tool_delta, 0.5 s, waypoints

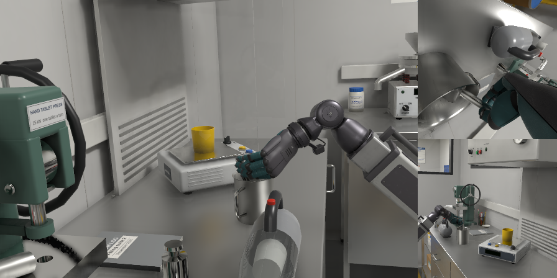R 71 314 1040, -84 28 47, -30 49 -82, 12, tips 16 34 122, 21 61 122, 4 61 123, -13 61 120, -28 58 107. Camera 1315, -1 22 98, 100 6 0

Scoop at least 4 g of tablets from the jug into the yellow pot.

R499500499500500500489t502520492i500489497m501492497r500497499l500501500
